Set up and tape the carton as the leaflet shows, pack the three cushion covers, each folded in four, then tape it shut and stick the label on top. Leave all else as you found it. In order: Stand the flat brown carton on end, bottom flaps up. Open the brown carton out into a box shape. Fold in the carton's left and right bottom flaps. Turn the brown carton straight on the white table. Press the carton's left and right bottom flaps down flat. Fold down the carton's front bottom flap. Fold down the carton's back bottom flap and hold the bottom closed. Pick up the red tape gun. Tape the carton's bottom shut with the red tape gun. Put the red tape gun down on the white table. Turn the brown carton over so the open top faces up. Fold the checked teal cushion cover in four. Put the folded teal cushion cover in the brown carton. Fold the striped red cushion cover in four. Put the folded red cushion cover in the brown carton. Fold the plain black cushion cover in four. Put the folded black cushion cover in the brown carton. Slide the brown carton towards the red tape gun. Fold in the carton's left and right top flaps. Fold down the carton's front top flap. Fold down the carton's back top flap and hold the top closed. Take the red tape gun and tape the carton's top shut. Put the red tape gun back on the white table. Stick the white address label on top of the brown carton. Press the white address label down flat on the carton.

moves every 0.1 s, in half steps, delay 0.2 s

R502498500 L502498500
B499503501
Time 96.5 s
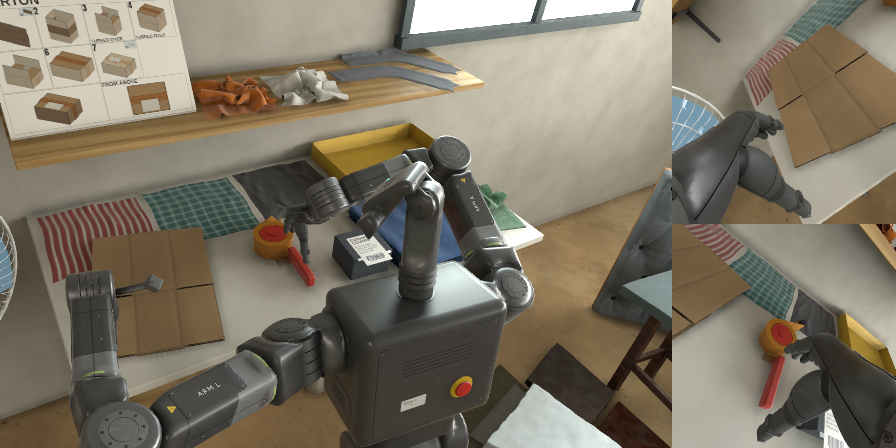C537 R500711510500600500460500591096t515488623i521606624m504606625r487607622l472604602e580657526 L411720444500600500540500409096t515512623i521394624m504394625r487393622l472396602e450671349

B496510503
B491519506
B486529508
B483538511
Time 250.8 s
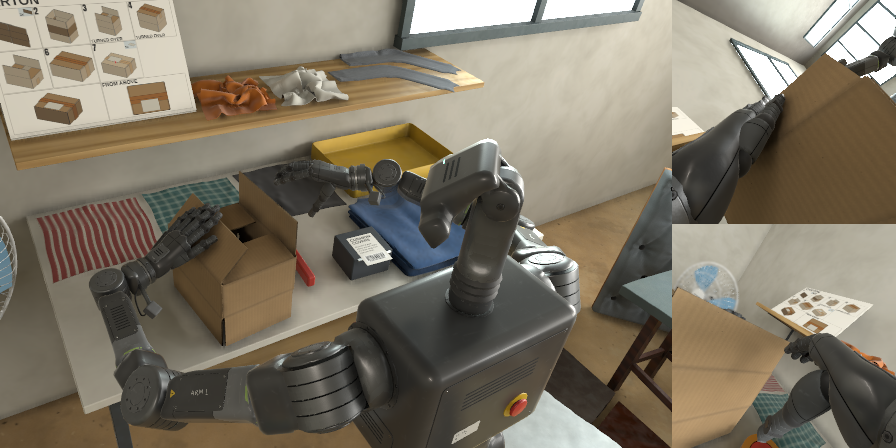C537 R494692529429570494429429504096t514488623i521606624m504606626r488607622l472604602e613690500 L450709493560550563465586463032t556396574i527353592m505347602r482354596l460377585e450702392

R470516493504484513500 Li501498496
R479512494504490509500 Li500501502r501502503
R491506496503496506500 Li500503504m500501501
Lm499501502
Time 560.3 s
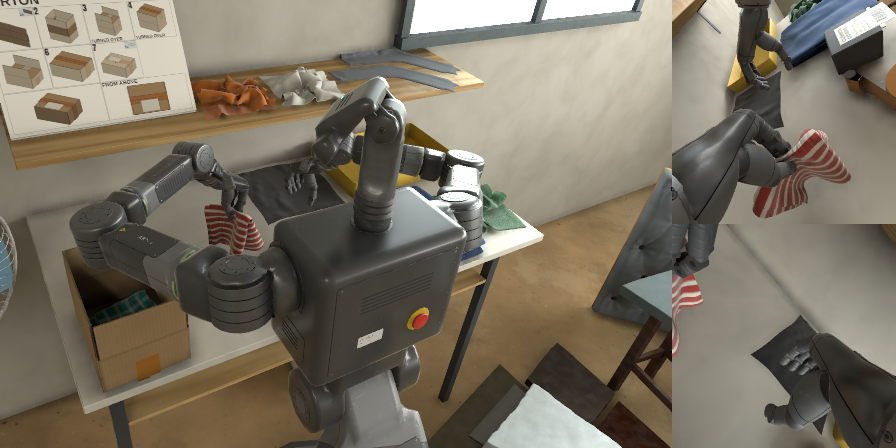C537 R499718571500600500426500567057t515511624i521583625m504583625r487584621l472586610e596673543 L459713539500600500437500423001t515464625i522448626m504448626r487453622l472451609e411665450

L491464485500482500500
L490474490500486500500
L495484493
hold
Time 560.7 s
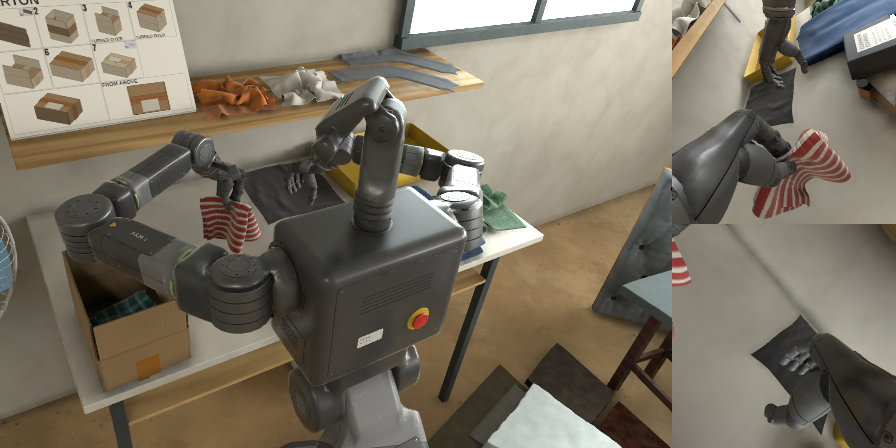C537 R499718571500600500426500567057t515511624i521583625m504583625r487584621l472586610e596673543 L457704536500600500448501415001t515464625i522448626m504448626r487453622l472451609e408660446

hold
hold
hold
hold
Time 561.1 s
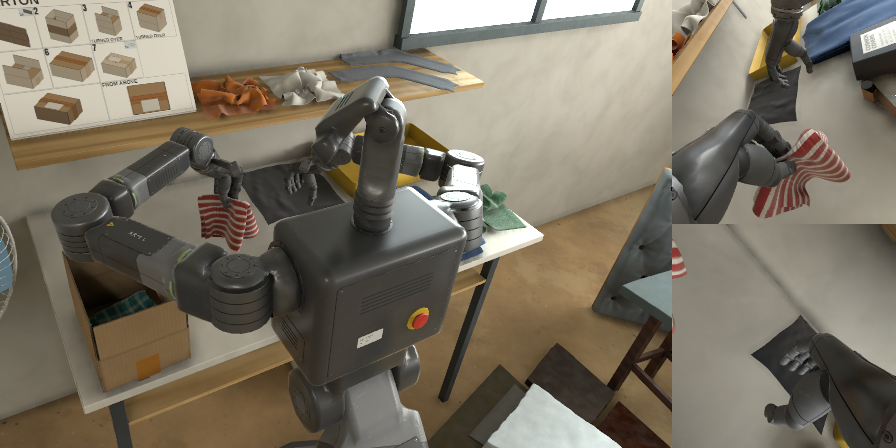C537 R499718571500600500426500567057t515511624i521583625m504583625r487584621l472586610e596673543 L456703536500600500449500414001t515464625i522448626m504448626r487453622l472451609e408660446

B499500500
B489500501
B474501502
B462501503
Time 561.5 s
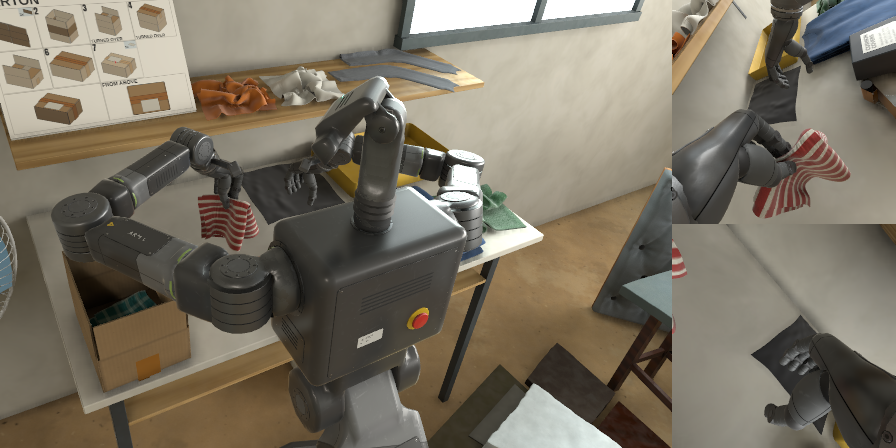C537 R499718571500600500426500567057t515511624i521583625m504583625r487584621l472586610e597673542 L456703536500600500449500414001t515464625i522448626m504448626r487453622l472451609e409660445

B461501502
B470501502
B486501501
hold
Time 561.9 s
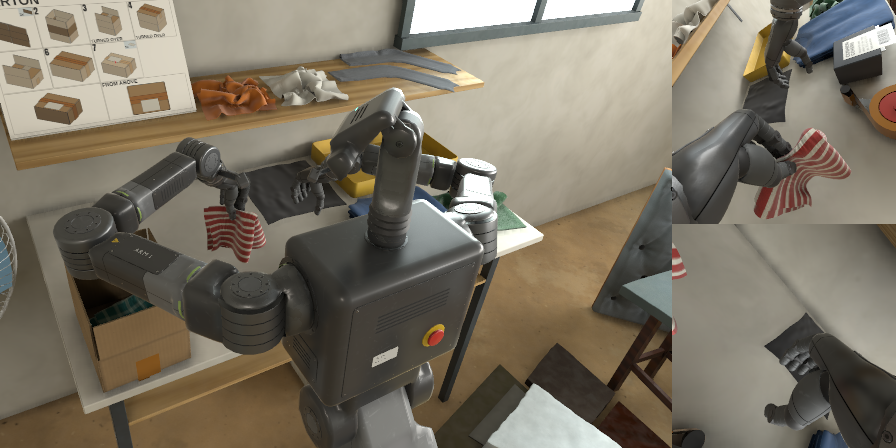C537 R506717558500600501425499566057t515511624i521583625m504583625r487584621l472586610e603672531 L463703522500600501450501414001t515464625i522448626m504448626r487453622l472451609e415660433

hold
hold
hold
hold
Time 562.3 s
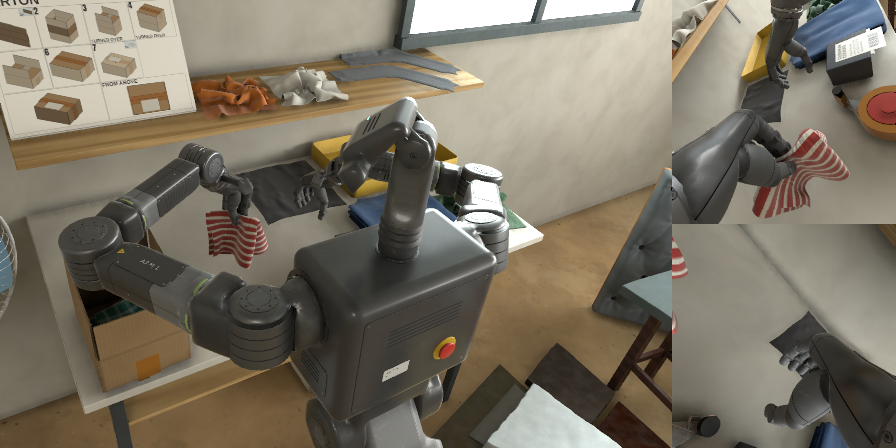C537 R506719557501600500425501566057t515511624i521583625m504583625r487584621l472586610e603673529 L463704522501600500450500413001t515464625i522448626m504448626r487453622l472451609e417660431

hold
hold
hold
hold
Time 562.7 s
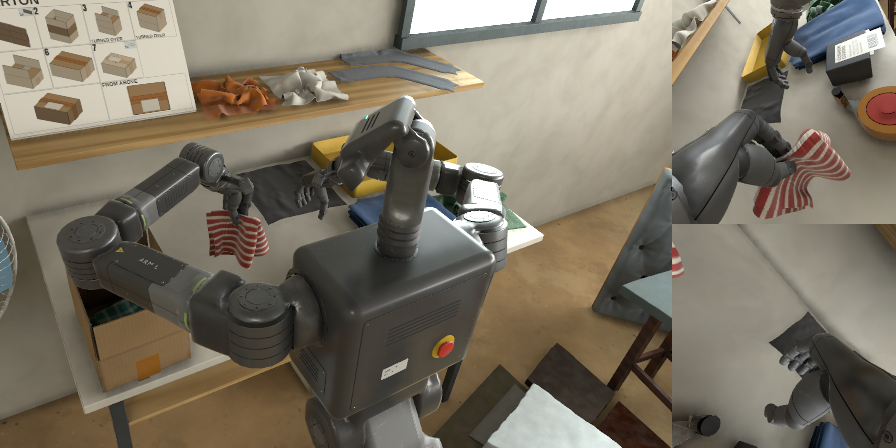C537 R507718556500600501425500566057t515511624i521583625m504583625r487584621l472586610e604673529 L464703520500600501450501413001t515464625i522448626m504448626r487453622l472451609e416660430

hold
hold
hold
hold
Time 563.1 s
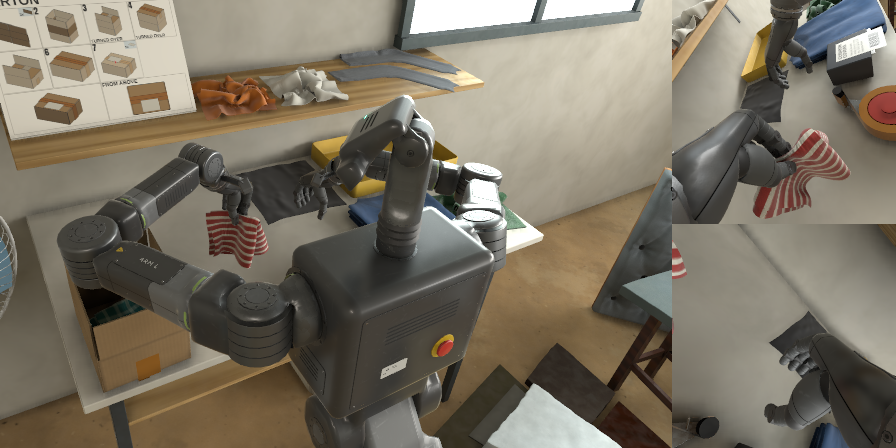C537 R507718556500600500425500566057t515511624i521583625m504583625r487584621l472586610e604673529 L464703521500600500450500413001t515464625i522448626m504448626r487453622l472451609e417660430

hold
hold
L497482492500496500500
L494464487500490500500
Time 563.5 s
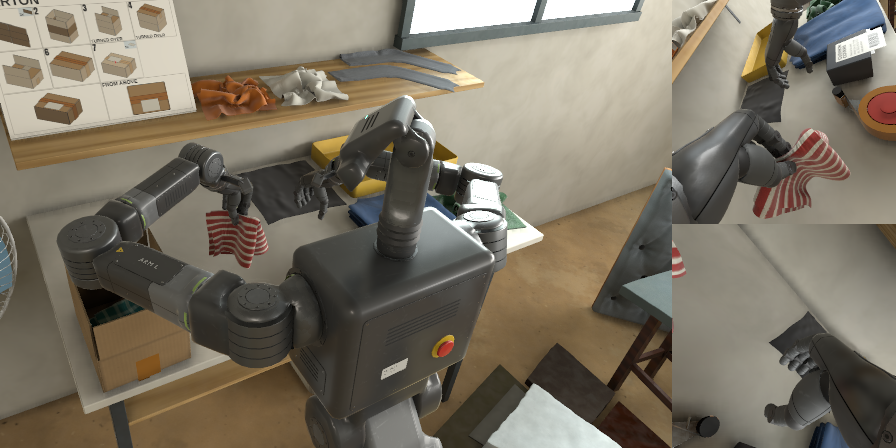C537 R507718556500600500425500566057t515511624i521583625m504583625r487584621l472586610e604673529 L464703520500600500450500413001t515464625i522448626m504448626r487453622l472451609e417660430

L486444480500484500500
L481434475500480500500
L478428469500476500500
L477432465500474500500
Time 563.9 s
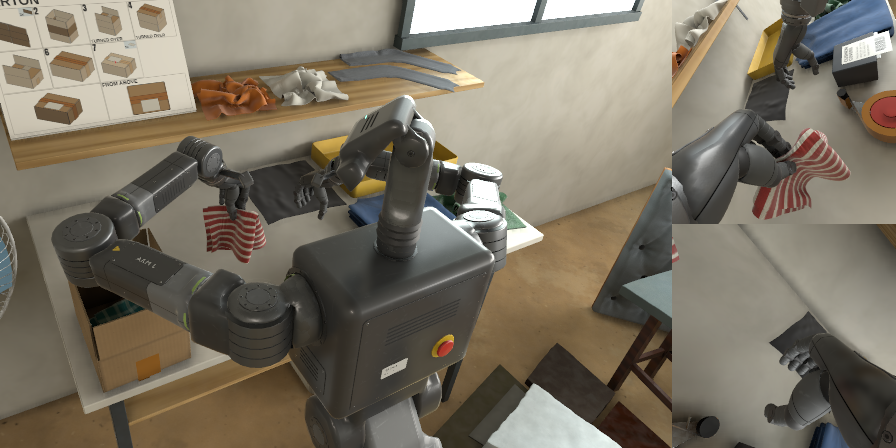C537 R507718556500600500425500566057t515511624i521583625m504583625r487584621l472586610e604673529 L462697518500600500456500410001t515464625i522448626m504448626r487453622l472451609e415657428

L473436464500474502500
L471440463500472500500e489460463
L470446459498472500500e491462463
L470454457498472500500
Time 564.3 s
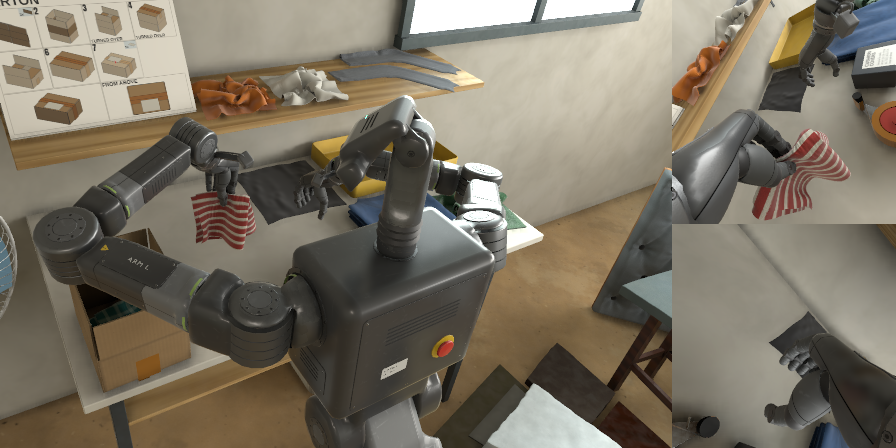C537 R507718556500600500425500566057t515511624i521583625m504583625r487584621l472586610e604673529 L457683512500600501473501404001t515464625i522448626m504448626r487453622l472451609e412650421

L470458459500472500500
L468464457500472500500
L465466455500472500500
L465470453498472500500
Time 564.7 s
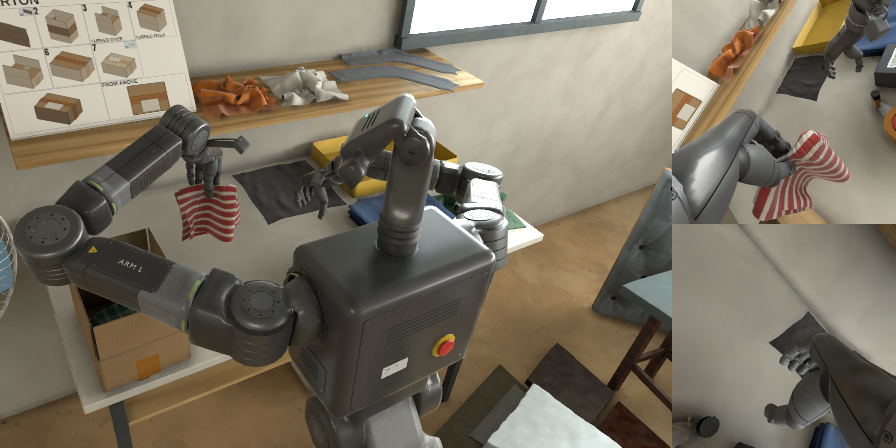C537 R507718556500600500425500566057t515511624i521583625m504583625r487584621l472586610e604672528 L450672502500600501497501400001t514464625i522448626m504448626r487453622l472451609e410643410

L465474452498474500500
L462478448500474500500
L457486443500472500500
L452492440498474500500
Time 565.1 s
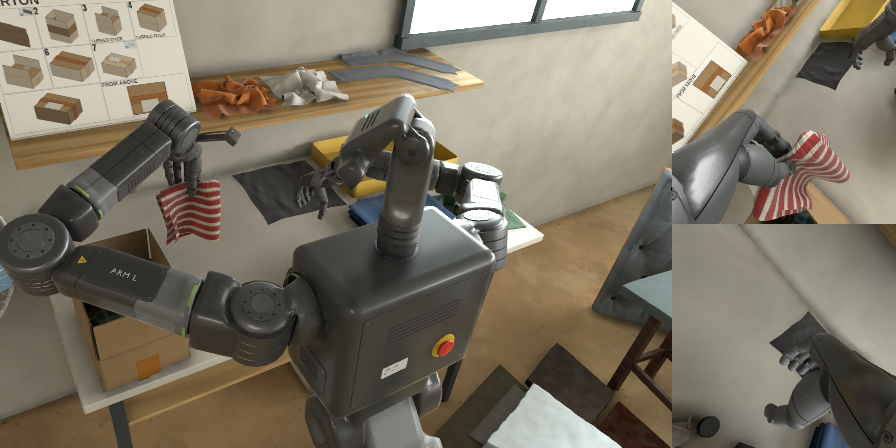C537 R507718556500600500425500566057t515511624i521583625m504583625r487584621l472586610e604672528 L442666493500600500517500401001t514464625i522448626m504448626r487453622l472451609e408641401

L450496438498476500500
L450500438498476500500
L452502440496480499500
L452502440496480499500
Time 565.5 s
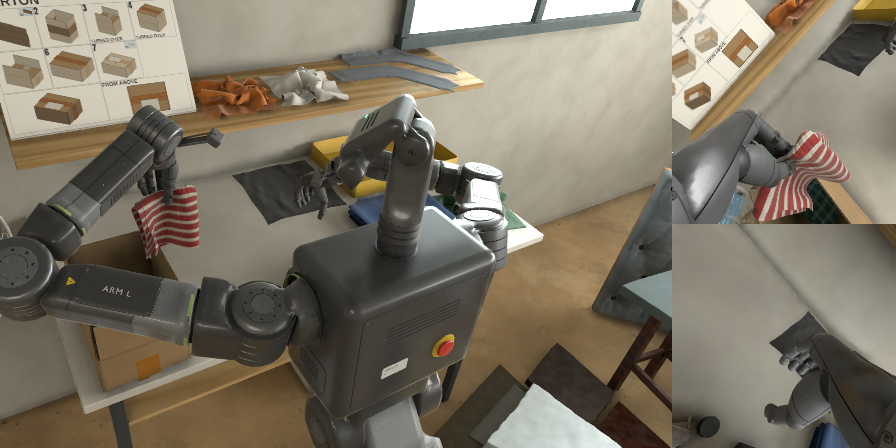C537 R507718556500600500425500566057t515511624i521583625m504583625r487584621l472586610e604672528 L431665480500600500535500406001t514464625i522448626m504448626r487453622l472451609e408643388

L452506440496482499500
L452508440496484499500
L463508452496488499500
L474506466496492499500
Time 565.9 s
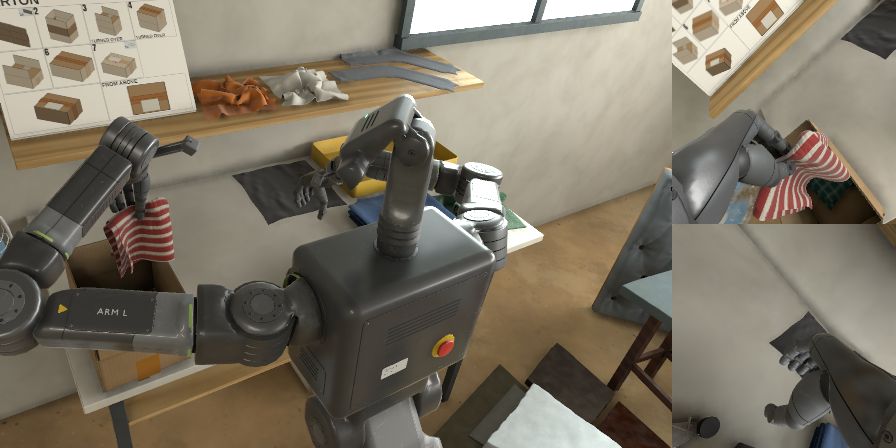C537 R506718556500600500425500566057t515511624i521583625m504583625r487584621l472586610e603672528 L421667467502600497548497412001t514464625i522448626m504448626r487453622l472451609e409646375

L487504482
hold
hold
hold
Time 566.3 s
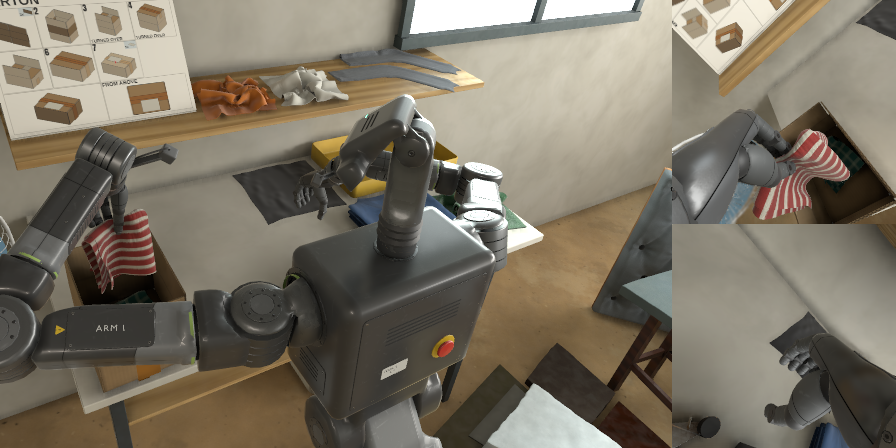C537 R506718556500600500425500566057t515511624i521583625m504583625r487584621l472586610e603672528 L415668461503600496552495415001t514464625i522448626m504448626r487453622l472451609e410647371

hold
hold
L504496501
R502498500
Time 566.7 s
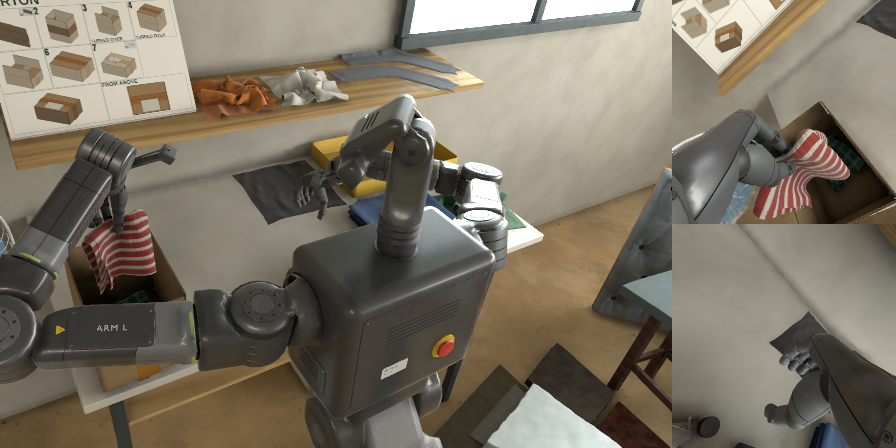C537 R507718556500600500425500566057t515511624i521583625m504583625r487584621l472586610e603672528 L415668461503600495552495415001t514464625i522448626m504448626r487453622l472451609e410647371

hold
hold
hold
hold
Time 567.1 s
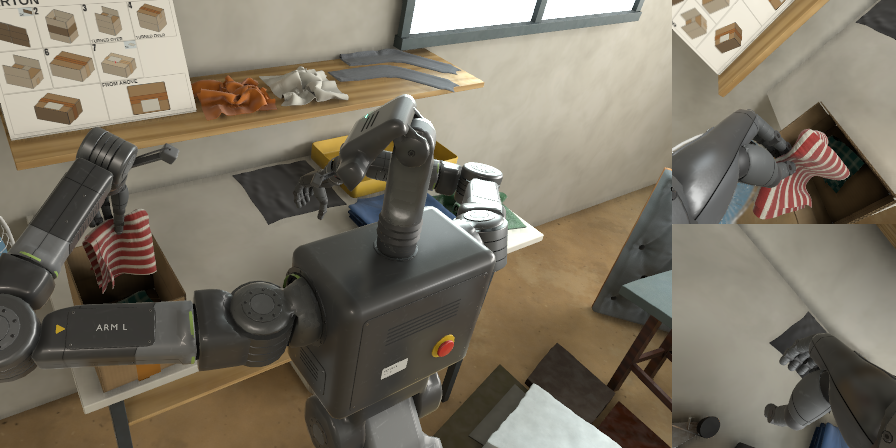C537 R506718556500600500425500566057t515511624i521583625m504583625r487584621l472586610e603672528 L416668461503600495552495415001t514464625i522448626m504448626r487453622l472451609e410647371

hold
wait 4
L502500500
L502508500
L502520498
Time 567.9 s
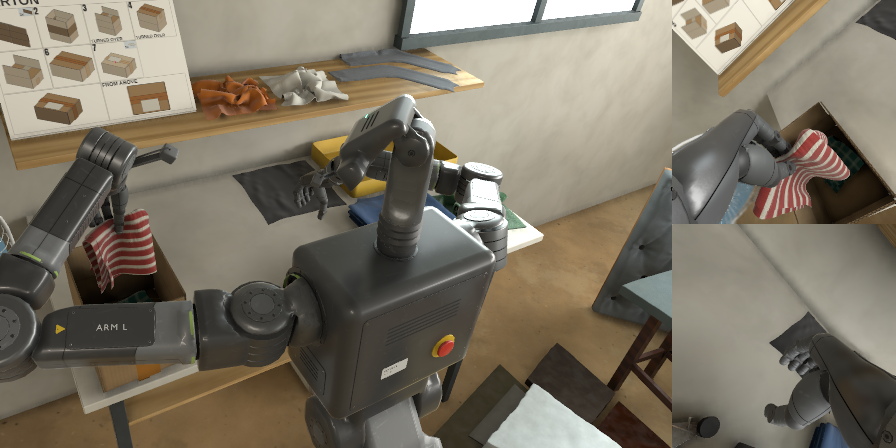C537 R507718556500600500425500566057t515511624i521583625m504583625r487584621l472586610e603672528 L416668461503600495552495415001t514464625i522448626m504448626r487453622l472451609e410647371

L502532498498500498500
L504540499495500497500
L504546497493500495500
L504546497493500495500
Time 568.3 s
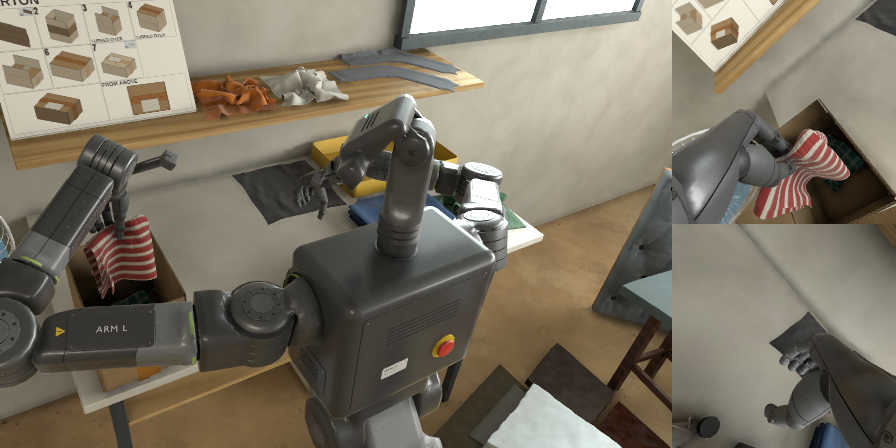C537 R507718556500600500425500566057t515511624i521583625m504583625r487584621l472586610e603672528 L416673461503600495552494415001t514464625i522448626m504448626r487453622l472451609e410648370

Re500500502 L505546495493500495500e501502496
L507546493491500496500
L508542490491500496500
L508544488489500494500
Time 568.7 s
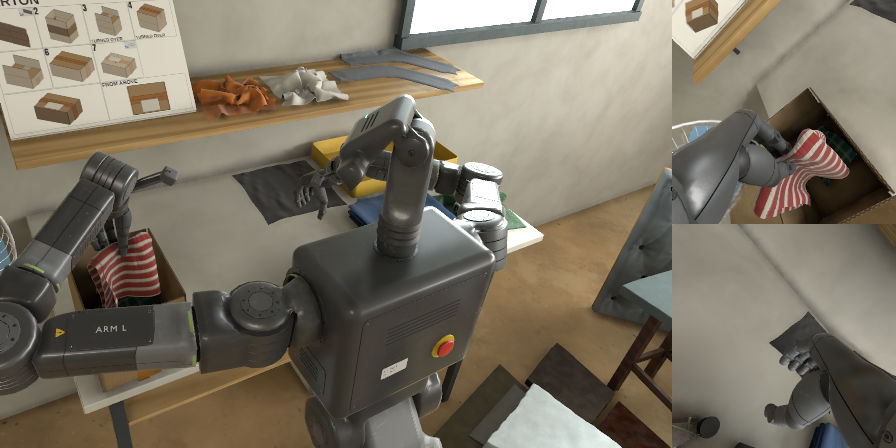C537 R506718556500600500425500566057t515511624i521583625m504583625r487584621l472586610e603672529 L416684460507599488552486416001t514464625i522448626m504448626r487453622l472451609e410650369

L508546486489500494500
L508544488491500494500
L508544490491498494500
L506544491491498496500
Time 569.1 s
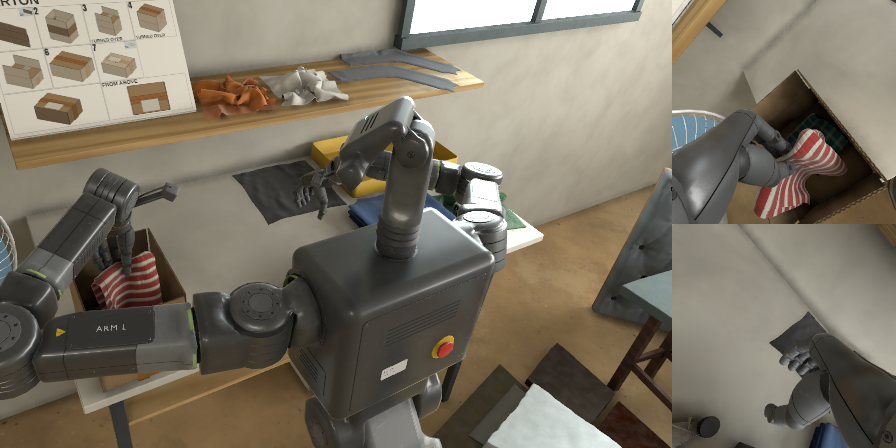C537 R507718556500600500425500566057t515511624i521583625m504583625r487584621l472586610e603672529 L418694458512597481551477417001t514464625i522448626m504448626r487453622l472451609e410652369

L506546491493500495500
L506544491493500495500
L507546493493500495500
L507544495493500495500
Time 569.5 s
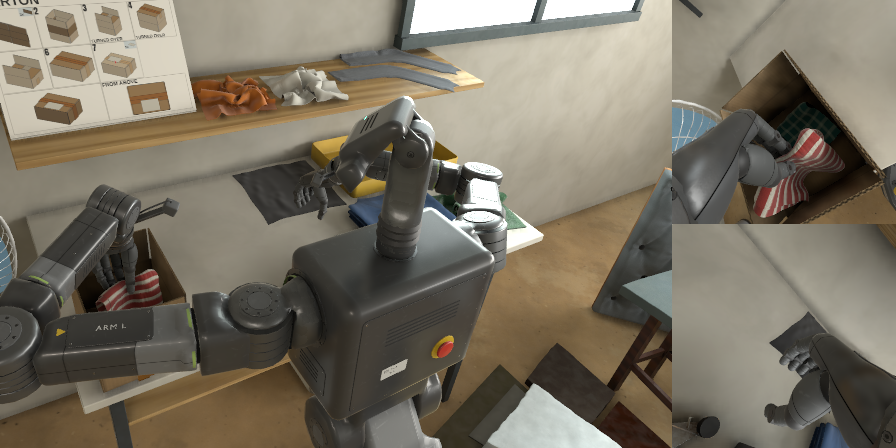C537 R507718556500600500425500566057t515511624i521583625m504583625r487584621l472586610e603672529 L419704456516595475550470419001t514464625i522448626m504448626r487453622l472451609e410654370

L504546497495500493500
L498544502497498492500
L497534505
L497522509500500498500
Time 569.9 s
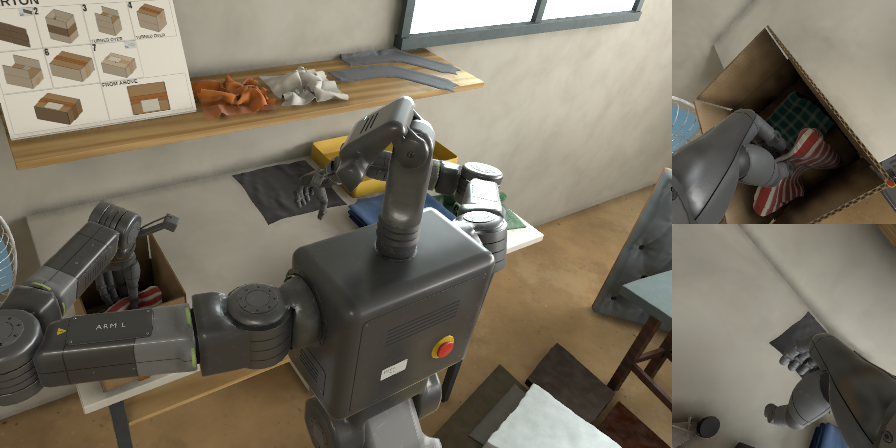C537 R507718556500600500425500566057t515511624i521583625m504583625r487584621l472586610e603672529 L420715455521593470549464421001t514464625i522448626m504448626r487453622l472451609e409656372

L497510507
hold
hold
hold
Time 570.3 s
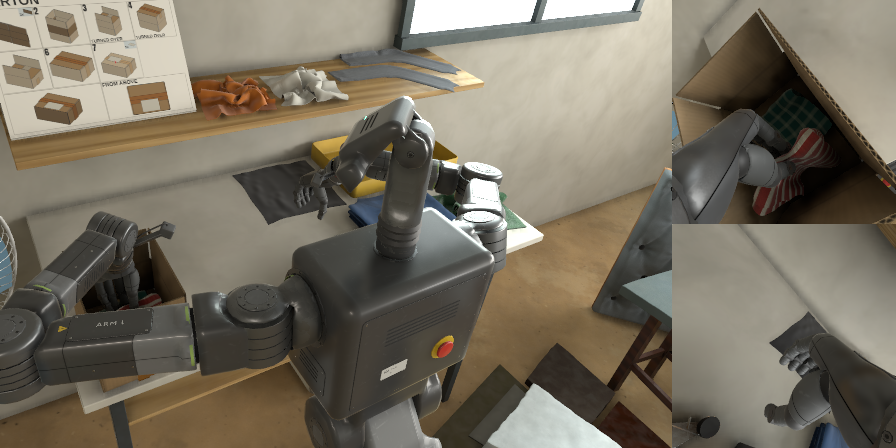C537 R506718556500600500425500566057t515511624i521583625m504583625r487584621l472586610e603672529 L419719456522593470549463421001t514464625i522448626m504448626r487453622l472451609e409657373

hold
hold
hold
hold
